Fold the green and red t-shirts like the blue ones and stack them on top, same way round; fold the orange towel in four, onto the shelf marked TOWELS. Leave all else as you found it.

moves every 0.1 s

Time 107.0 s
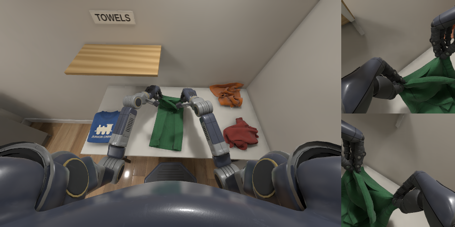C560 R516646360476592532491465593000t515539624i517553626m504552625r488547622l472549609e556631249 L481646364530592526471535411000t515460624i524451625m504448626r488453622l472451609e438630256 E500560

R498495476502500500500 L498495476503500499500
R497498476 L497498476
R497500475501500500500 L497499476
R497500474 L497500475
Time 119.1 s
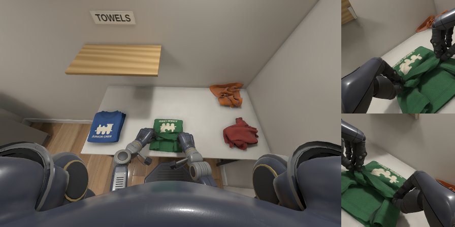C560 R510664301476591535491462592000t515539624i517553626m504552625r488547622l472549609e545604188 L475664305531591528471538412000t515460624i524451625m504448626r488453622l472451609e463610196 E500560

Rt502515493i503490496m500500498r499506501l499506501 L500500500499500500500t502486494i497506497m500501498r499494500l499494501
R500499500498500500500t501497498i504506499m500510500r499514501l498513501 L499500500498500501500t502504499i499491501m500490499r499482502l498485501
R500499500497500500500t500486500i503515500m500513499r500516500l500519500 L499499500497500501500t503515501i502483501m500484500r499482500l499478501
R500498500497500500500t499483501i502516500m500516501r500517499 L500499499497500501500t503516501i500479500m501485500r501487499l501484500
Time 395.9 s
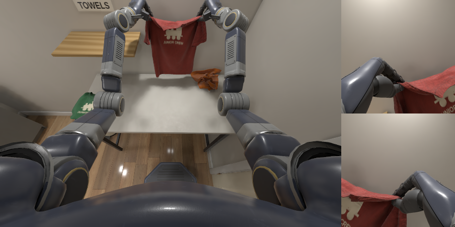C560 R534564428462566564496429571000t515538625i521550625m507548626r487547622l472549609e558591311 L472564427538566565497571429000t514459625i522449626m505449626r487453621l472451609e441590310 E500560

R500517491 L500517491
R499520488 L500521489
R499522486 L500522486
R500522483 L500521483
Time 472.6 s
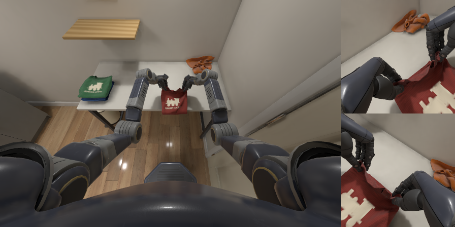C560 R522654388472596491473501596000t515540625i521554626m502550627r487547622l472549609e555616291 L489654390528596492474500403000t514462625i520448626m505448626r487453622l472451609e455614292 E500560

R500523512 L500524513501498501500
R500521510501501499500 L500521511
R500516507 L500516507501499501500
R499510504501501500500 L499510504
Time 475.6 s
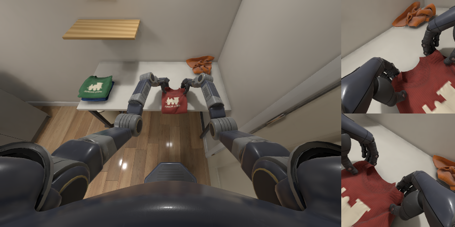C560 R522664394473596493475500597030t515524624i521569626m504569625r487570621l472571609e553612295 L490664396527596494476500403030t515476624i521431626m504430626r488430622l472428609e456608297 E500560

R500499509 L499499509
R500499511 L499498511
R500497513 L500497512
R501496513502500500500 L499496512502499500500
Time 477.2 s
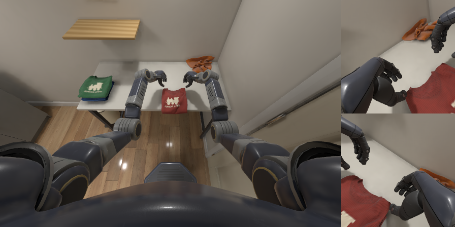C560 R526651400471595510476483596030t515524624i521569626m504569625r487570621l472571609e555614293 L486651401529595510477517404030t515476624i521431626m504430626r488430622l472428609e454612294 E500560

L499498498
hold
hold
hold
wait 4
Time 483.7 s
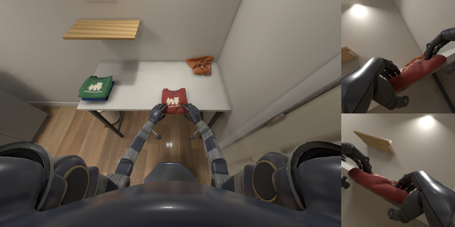C560 R523674355449555566482418555052t515514624i521582626m504581626r487582622l472581610e552631242 L488674355550555567483582445054t515488624i521418626m504420626r488419622l472420609e445631242 E500560

R500498500t500504501i500495500m500495500r500495500l500496500 L500498500t500496500i500505500m500506500r500505500l500505500
R500498500i500495500m500495500r500495500l500496500 L500497501t500496500i500505500m500506499r500505500l500505500
R500498500t500503500i500495500m500495500r500495500 Lt500496500i500505500m500506499r500505500l500505500
R500498500t499504500i500494500m500495500r500495500l500496500 L500498500t500496500i500506500m500506500r500505500l500505500
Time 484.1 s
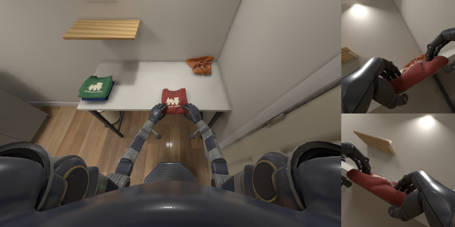C560 R523673355449555566482418555042t516518625i521576626m504575626r487576622l472577609e552631242 L488673355550555567482582445044t515484624i521424626m504427625r488425622l472426609e445631242 E500560

R500498500t499505500i500494500m500494500r500495500l500496500 Lt500496500i500506500m500505500r500505500l500505500
R500498500i500494500m500494500r500495500l500496500 L500498500t500496500i500506500m500505500r500505500l500505500
R500498500t500505500i500494500m500494500r500495500l500496500 L500498500t500495500i500506500m500506500r500505500l500505500
R500498500t500506500i500494500m500494500r500495500l501495500 L500498500t500495500i500506500m500506500r500505500l500505500
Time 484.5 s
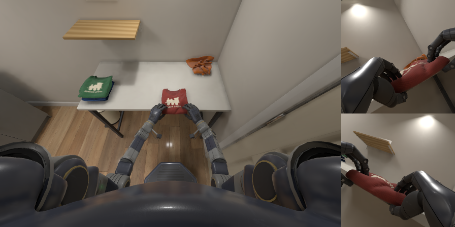C560 R523672356449555566482418555030t515523625i521569626m504569626r487571622l472572610e552631242 L488673355550555567483582445032t515479625i521431626m504432626r488431622l472432609e445631242 E500560

R500498499t500506500i500494500m500494500r500494500l501495500 L500498499t500495500i500506500m500506500r500505500l500505500
R500498498t500506500i500494500m500493500r500494500l500495500 L499498498t500495500i500506500m500506499r500505500l500505500
R500498498t500506499i500494499m500493499r500494500l500495500 L499498498t499495500i500506500m500507499r500505500l500505500
R500498498t500506500i500493500m500493499r500494500l500495500 L500498498t499495500i500507500r500506500l500505500
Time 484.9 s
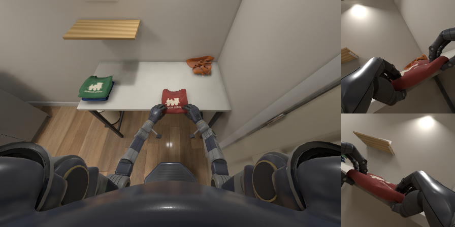C560 R523672356449555566482418555017t515530625i521562625m504563626r487564622l472566610e551631242 L488672355550555567483582445021t515473625i521438626m504438626r488437622l472439609e446631241 E500560

R500498498t500506500i500494500m500493499r500494500l500494500 L500498498t500494500i500507500m500506500r500506500l500505500
R500498499i500495500m500493499r500494500l500494500 L500498498t500494500i500507500m500506500r500506500l500505500
R500498499t500507499i500493499m500493499r500494499l500494500 L500498499t500494499i500508499m500506499r500506500l500505500
R500498498t500508499i500493499m500492499r500493499l500494500 L500498498t500493500i500509499m500507499r500506500l501505500
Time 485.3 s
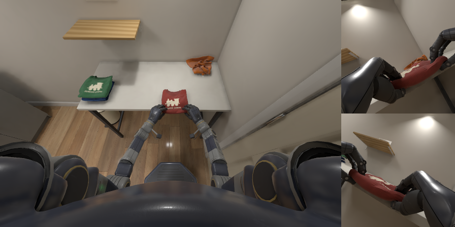C560 R523671355449555566482418554010t515532625i521557626m504558627r487558622l472558610e551631241 L488671355550555567483582445012t515470625i521443627m504442626r488443622l472445609e446631241 E500560

R501498498t500509499i500493499m500492499r500494499l500494500 L500498498t500493499i500509498m500507499r500506499l501506500
R501498498t500504499i500493499m500494499r500494500l500494500 L499498498t500497499m500507499r500507499l501506500
R500498498t501516495i499491497m501493497r500492500l500494500 L500498498i499504499m500508499r500506499l500504500
Rt502528490i498484494m501490495 L500498498i499503499m500508498r500506500
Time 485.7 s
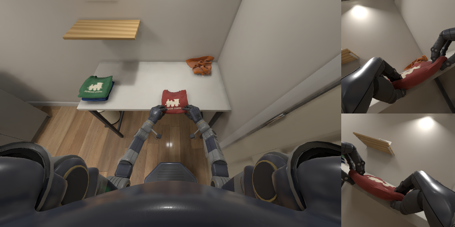C560 R523670355449555566482418555007t516533626i521555626m504555627r487552623l472551610e551631240 L488670354550555567483582445010t515471625i522446627m504446627r487450622l472451609e446631240 E500560

Rt503537485i498481492m501488494r501494499l501497499 Lt500490498i499506498m500504498
R500500498t503535485r502493497 Lt501479494i499512495m500506496
Rr502493497 Lt502469489i498517493m501508495
R500501499 Lt503467487i498519492m501510495
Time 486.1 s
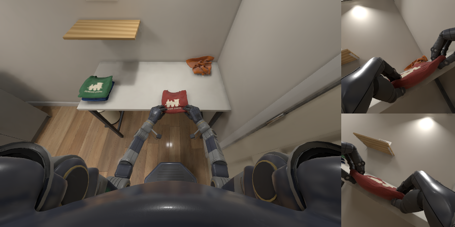C560 R523670355449555566482418554003t516537625i518557627m503555627r487550623l473549609e551631240 L488670354550555567483582445005t515467625i520446627m504447627r487452623l472451609e446631240 E500560

hold
L500501499500500500500m500511494
Lt503470487i501522491
hold
Lt504469487
hold
Lm502512495
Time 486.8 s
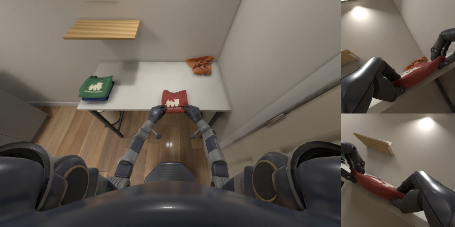C560 R523669355449555566482418554003t516537625i518557627m503555627r487550623l473549609e551631240 L488670354550555567483582446005t515466625i520446627m503447627r487452623l472451609e446631240 E500560

R500498500 L500498500
R500494500 L500494500
R500488501 L499488501m501512494
R500481502 L499481502
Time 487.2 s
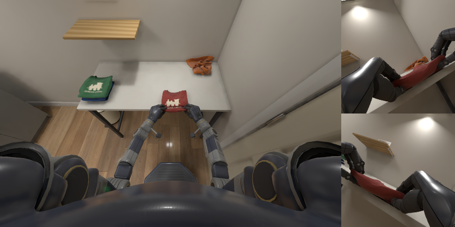C560 R523666355449555566482418555002t517537625i518557627m503554626r488547622l473549609e550631239 L488666355550555567482582445004t516466625i520446627m503448627r487453622l472451609e446631238 E500560

R500476503 L500475504
R500473504 L500473504
R500472505 L500472505i499522491
R500472506 L500473506
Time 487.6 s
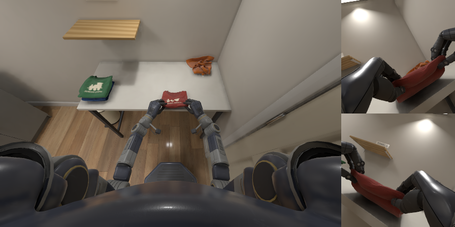C560 R523656357449555566482418555002t517538625i518557627m503554626r488547622l473549609e550631237 L488656357550555567482582445004t516466625i520446627m503448627r487453622l472451609e446631236 E500560

R500473508 L499473507
R499473509 L498473509t503468486
R498474509501500500500 L498474510
R498475510 L498474511
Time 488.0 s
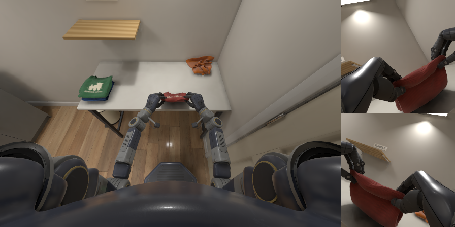C560 R522644362449555566482418554002t517538625i518557627m503554626r488547622l473549609e551631239 L488644361550555567482582445004t516466625i521447626m503448627r487453622l472451609e446631238 E500560

R497475511 L497474511
R497474512 L496474511
R497474512 L496475511
R497474511 L496475511
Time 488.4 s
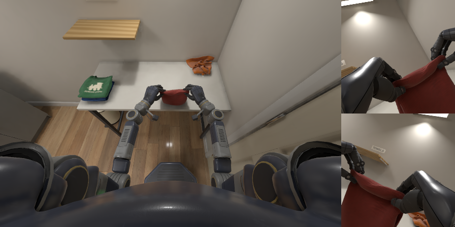C560 R521633367449555566482418554002t517538625i518557627m503554626r488547622l473549609e552631244 L486633367550555567482582445004t516466625i521447626m503448627r487453622l472451609e446631243 E500560

R497475510 L496475511
R496475510500499500500 L496474510500501499500
R496474510 L496474509
R496474509500499501500 L495475509500502500500
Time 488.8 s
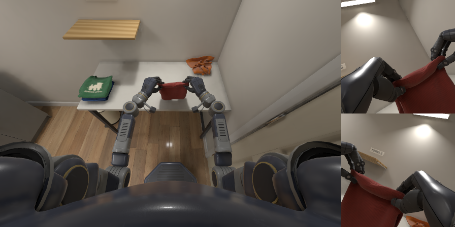C560 R519622372448555565481418554002t517538625i518557627m503554626r488547622l473549609e554631250 L485622371551555566482582445004t516466625i521447626m503448627r487453622l472451609e445631249 E500560

R495474509500498501500 L495474509500502500500
R495474509500498501500 L494473509500502499500
R495474509500498501500 L494474508500502499500
R495474508e509497519 L494474508500502499500
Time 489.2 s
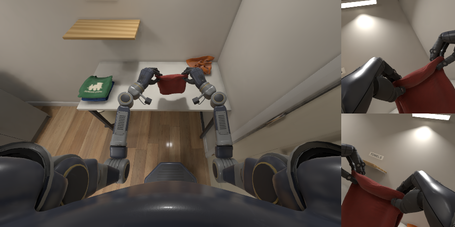C560 R517611376445555563481418554002t517538625i518557627m503554626r488547622l473549609e556630257 L482611376554555564481582446004t516466625i521447626m503448627r487453622l472451609e443630256 E500560

R495477507500499500500 L494477507
R496480506500499500500 L495480506500501500500
R496485503 L496485504
R497491501 L497490502
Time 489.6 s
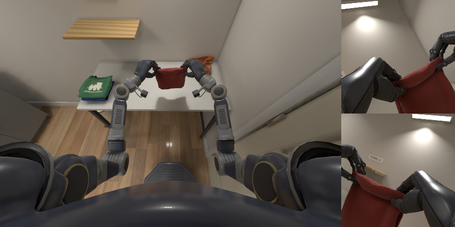C560 R515603379444555562480418554002t517538625i518557627m503554626r488547622l473549609e558629264 L480603378555555563481582446004t516466625i521447626m503448627r487453622l472451609e442629263 E500560

R499496500
hold
hold
R500499499
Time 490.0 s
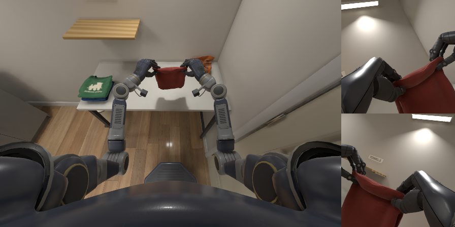C560 R515603379444555563480418554002t517538625i518557627m503554626r488547622l473549609e558628264 L480603379555555563481582446004t516466625i521447626m503448627r487453622l472451609e442629263 E500560

hold
R500499499500499500500
hold
hold
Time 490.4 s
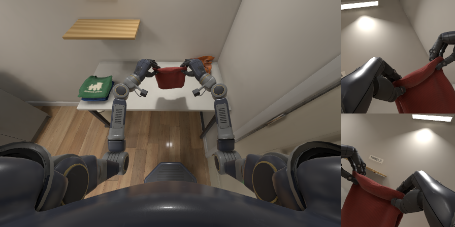C560 R515603379444555562480418554002t517538625i518557627m503554626r488547622l473549609e558628265 L480603379555555563481582446004t516466625i521447626m503448627r487453622l472451609e442629263 E500560

hold
hold
B500501500
B502506500
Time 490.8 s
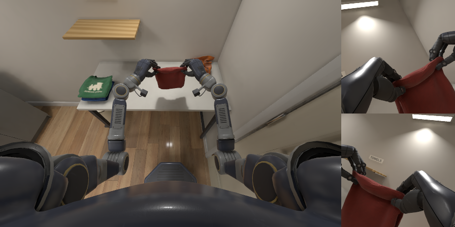C560 R515603379444555562480418554002t517538625i518557627m503554626r488547622l473549609e558628265 L480603379555555563481582446004t516466625i521447626m503448627r487453622l472451609e442629263 E500560

B504513500
L498500499500501499500 B506521500
B508528500
B510534500
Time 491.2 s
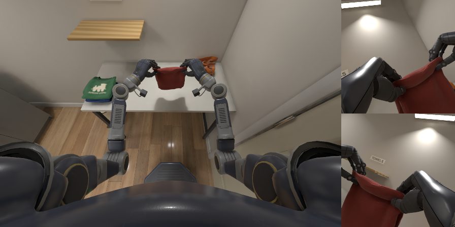C560 R514603379444555562480418554002t517538625i518557627m503554626r488547622l473549609e560628265 L480603379555554563481582446004t516466625i521447626m503448627r487453622l472451609e443629263 E500560

B512540500
B513546500
B515551500
B516555500
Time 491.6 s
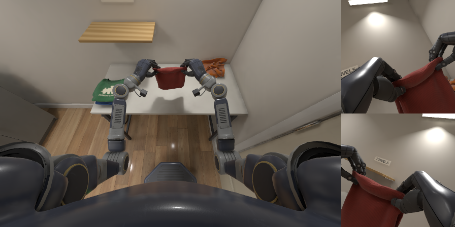C560 R514603379444555562480418554002t517538625i518557627m503554626r488547622l473549609e561628264 L480603379556554563481582446004t516466625i521447626m503448627r487453622l472451609e444629263 E500560

L498499499 B518559501
B519563501
B519566500
B520567500
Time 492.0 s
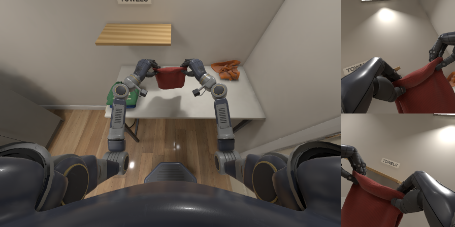C560 R515603379444555562480418554002t517538625i518557627m503554626r488547622l473549609e562628264 L480603378556554563481582446004t516466625i521447626m503448627r487453622l472451609e445629262 E500560

B520568500
B520568500
B520568500
B520567500
